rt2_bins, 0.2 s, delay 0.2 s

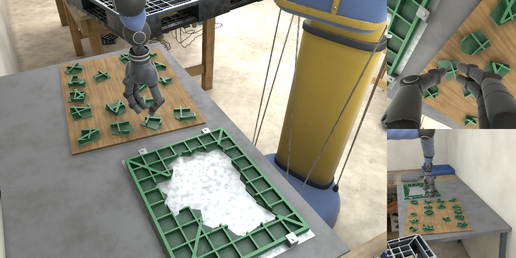R 671 -293 79, 0 1 -100, 22 -98 -1, 21, tips 0 -22 177, 15 21 178, -15 21 178. Base. Camera 1216 429 754, -55 -52 -65, -68 73 0

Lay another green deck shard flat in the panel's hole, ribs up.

0 128 127 124 128 128 128 221 128 128 128 128 128 128 128 128 128 128 128 128
